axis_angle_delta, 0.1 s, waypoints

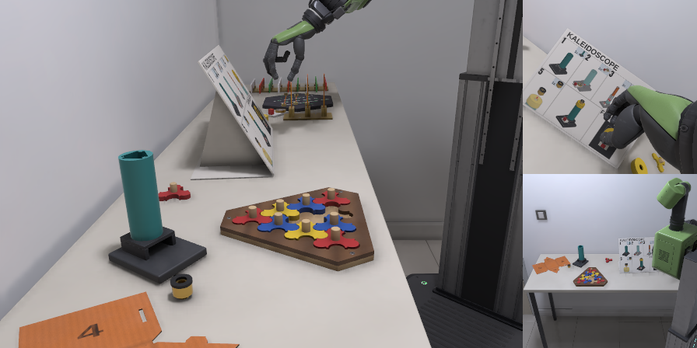R 379 -381 176, 16 -6 -98, 77 -62 17, 23, tips 15 28 125, 24 66 125, 7 66 125, -10 41 66. Base. Camera 1206 443 344, -63 -70 -35, -73 68 -4

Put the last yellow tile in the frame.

position: 0.0 -0.1 0.0; rotation: 0.11 0.14 -0.98 0.6; gripper: 2.3; thumb: 0.0 -0.1 0.0; index: 0.0 0.0 0.0; middle: 0.0 0.0 0.0; ring: 0.0 0.0 0.0
base: 0.0 0.0 -8.5
